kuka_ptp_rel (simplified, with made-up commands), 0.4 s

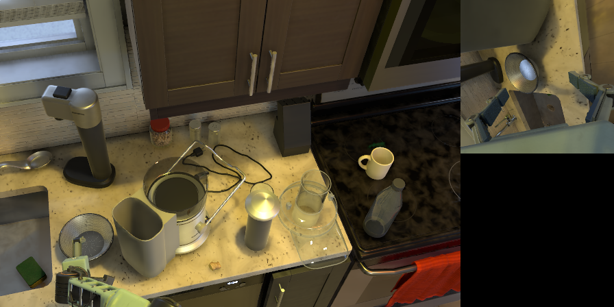R joints -53 38 -11 92 -38 33 -10, 568 363 126, 57 -6 -82, -82 7 -57, 138. Torso joints 429. Base. Camera -149 211 1553, 56 -21 -80, -29 -96 5

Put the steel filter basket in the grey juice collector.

PTP_REL {A1 1.37, A2 3.12, A3 -0.09, A4 -2.00, A5 -0.04, A6 -2.00, A7 0.02}
GRIP(98.0)
